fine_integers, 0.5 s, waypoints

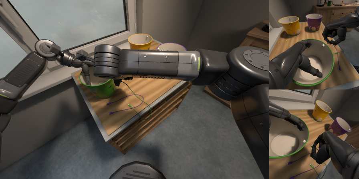R 529 139 125, 3 17 -98, 98 -22 -1, 0, tips 18 37 106, 19 53 108, 6 46 62, -10 43 56, -22 42 51. L 541 249 119, -35 -45 -82, -79 61 0, 96, tips 13 12 121, 21 -122 113, 5 -120 115, -12 -123 111, -28 -116 93. Base. Head 9 34. Camera 228 15 462, 61 12 -78, 14 -99 -4
52903,13940,12511,-23573,-18850,-1999,0,1774,3675,10634,1877,5345,10847,645,4560,6226,-1019,4324,5595,-2238,4232,5084,54112,24884,11851,11355,-23037,3546,9600,1325,1202,12100,2069,-12217,11285,466,-12002,11515,-1203,-12262,11056,-2794,-11620,9309,0,0,0,1486,6010

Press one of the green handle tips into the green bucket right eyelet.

53367,15041,12757,-23381,-19191,-1895,25,1905,4929,9975,2108,4139,10095,644,4566,6186,-1026,4329,5591,-2196,4220,5018,54049,24824,11503,11371,-23023,3549,9600,1496,2987,11248,2091,-12423,11174,438,-12411,11331,-1291,-12596,10862,-2919,-12093,8843,2,5,2,1490,6007
